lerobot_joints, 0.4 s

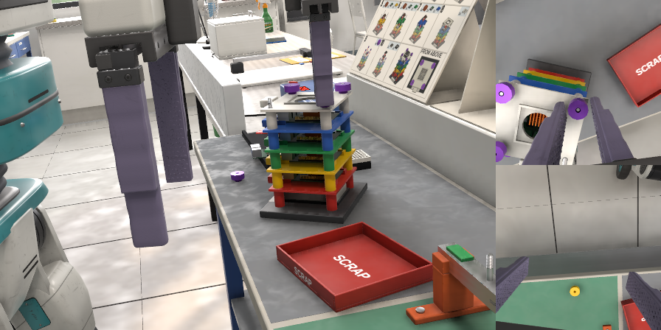R joints -28 111 26 105 107 -82 23, 403 -429 208, 0 0 -100, 0 100 0, 128. L joints 94 -5 -86 45 91 -95 -131, 563 -22 194, 0 0 -100, -1 -100 0, 33. Torso joints 381. Base. Camera 510 -901 379, -7 95 -30, 99 4 -11
{"right_j1.pos": -28.0, "right_j2.pos": 110.8, "right_j3.pos": 26.1, "right_j4.pos": 104.6, "right_j5.pos": 106.9, "right_j6.pos": -82.3, "right_j7.pos": 23.1, "right_grip.pos": 100, "left_j1.pos": 93.8, "left_j2.pos": -4.9, "left_j3.pos": -86.5, "left_j4.pos": 45.0, "left_j5.pos": 90.5, "left_j6.pos": -94.9, "left_j7.pos": -130.8, "left_grip.pos": 25, "t1.pos": 380.6, "forward.pos": 0.0, "left.pos": 0.0, "turn_left.pos": 0.0}

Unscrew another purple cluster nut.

{"right_j1.pos": -28.0, "right_j2.pos": 110.8, "right_j3.pos": 26.1, "right_j4.pos": 104.6, "right_j5.pos": 106.9, "right_j6.pos": -82.2, "right_j7.pos": 23.1, "right_grip.pos": 100, "left_j1.pos": 93.7, "left_j2.pos": -5.2, "left_j3.pos": -86.4, "left_j4.pos": 44.4, "left_j5.pos": 90.4, "left_j6.pos": -95.0, "left_j7.pos": -129.1, "left_grip.pos": 16, "t1.pos": 380.6, "forward.pos": 0.0, "left.pos": 0.0, "turn_left.pos": 0.0}
